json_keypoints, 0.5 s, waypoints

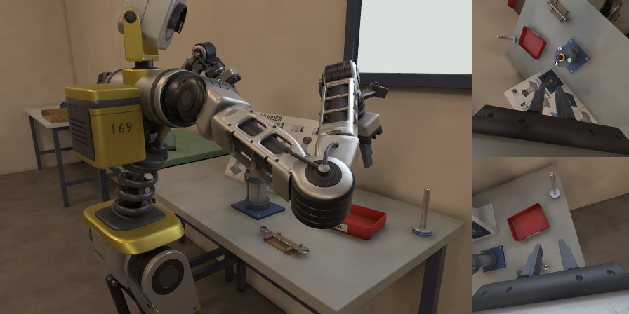R 355 -389 254, 46 -1 -89, -13 -99 -6, 32. L 399 68 329, 27 -46 -85, -35 77 -53, 21. Base. Camera -364 -765 473, 64 72 -26, 74 -67 -2
{"right": {"points": [299.6, -387.5, 360.4, 358.7, -362.6, 255.6, 351.9, -414.6, 252.6]}, "left": {"points": [366.2, 123.7, 430.7, 391.3, 84.2, 318.4, 405.8, 52.7, 340.1]}, "base": [0.0, 0.0, 0.000]}

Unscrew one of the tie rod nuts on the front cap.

{"right": {"points": [317.5, -355.1, 311.4, 373.1, -351.7, 201.9, 350.7, -399.1, 201.6]}, "left": {"points": [373.6, 80.8, 386.0, 398.2, 65.6, 267.8, 388.3, 27.2, 277.7]}}
